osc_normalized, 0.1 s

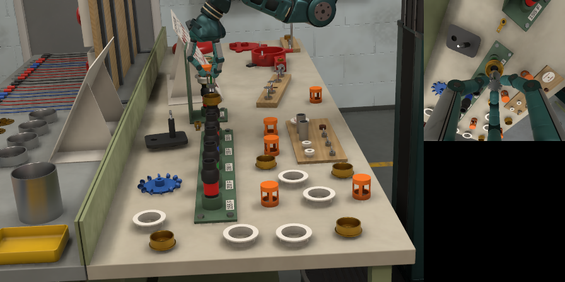R 525 97 210, 0 0 -100, -100 -4 0, 24, tips 0 -19 152, 18 10 152, -18 10 152. Base. Camera 548 1869 668, -1 -94 -35, -100 3 -7

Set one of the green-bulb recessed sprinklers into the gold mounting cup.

[0.001, 0.000, -0.041, 0.000, 0.000, 0.000, 0.88, 0.000, 0.000, 0.000, 0.000, 0.000, 0.000, 0.000, 0.000, 0.000, 0.000, 0.000, 0.000]
